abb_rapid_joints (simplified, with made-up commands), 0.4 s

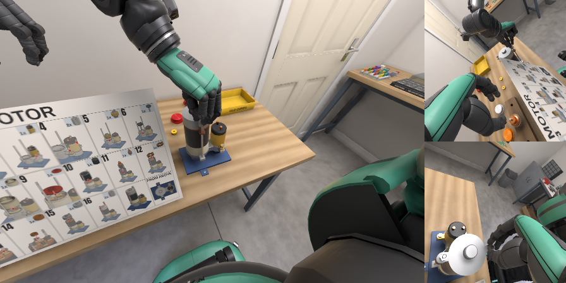R joints 160 6 -142 100 151 -100 172, 379 -120 218, 0 1 -100, -60 -80 0, 5, tips 15 37 125, 24 57 126, 7 56 126, -10 40 66, -21 39 60. L joints 103 43 -57 79 116 -100 -41, 495 163 327, 1 0 -100, -1 100 0, 36, tips 15 -21 124, 24 -73 125, 6 -72 125, -10 -40 66, -22 -39 59. Torso joints 233. Base. Camera 136 -33 422, 60 -30 -74, -39 -92 5
T_ROB_R: MoveAbsJ [160.2,6.1,-141.7,100.1,151.2,-99.5,172.1], v10, fine, tool0;
T_ROB_R: g_MoveTo 4.8;
T_ROB_R: Set_thumb [14.6,36.7,124.5];
T_ROB_R: Set_index [24.0,57.4,126.0];
T_ROB_R: Set_middle [6.6,55.7,125.7];
T_ROB_R: Set_ring [-10.0,40.4,66.0];
T_ROB_R: Set_little [-21.5,38.9,59.6];
T_ROB_L: MoveAbsJ [103.3,42.8,-57.1,79.4,115.6,-100.5,-40.7], v10, fine, tool0;
T_ROB_L: g_MoveTo 36.4;
T_ROB_L: Set_thumb [15.2,-21.1,124.0];
T_ROB_L: Set_index [23.8,-72.6,125.1];
T_ROB_L: Set_middle [5.8,-72.3,125.3];
T_ROB_L: Set_ring [-9.9,-39.7,65.7];
T_ROB_L: Set_little [-21.7,-38.6,59.5];
Set_torso [233.4];
Set_base [0.0,0.0,0.0];

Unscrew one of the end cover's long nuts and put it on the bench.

T_ROB_R: MoveAbsJ [158.3,16.6,-128.4,112.4,127.9,-98.3,155.3], v150, fine, tool0;
T_ROB_R: g_MoveTo 0.0;
T_ROB_R: Set_thumb [15.7,46.9,121.3];
T_ROB_R: Set_index [23.0,50.1,123.8];
T_ROB_R: Set_middle [5.6,51.2,123.0];
T_ROB_R: Set_ring [-10.0,40.4,63.0];
T_ROB_R: Set_little [-21.0,39.4,57.1];
T_ROB_L: MoveAbsJ [103.3,42.9,-57.1,79.5,115.7,-100.5,-40.6], v10, fine, tool0;
T_ROB_L: g_MoveTo 36.8;
T_ROB_L: Set_thumb [15.2,-20.5,124.4];
T_ROB_L: Set_index [23.8,-72.1,125.2];
T_ROB_L: Set_middle [5.8,-72.5,125.4];
T_ROB_L: Set_ring [-10.0,-39.8,65.9];
T_ROB_L: Set_little [-21.3,-38.8,60.3];
Set_base [-0.1,-0.1,0.0];
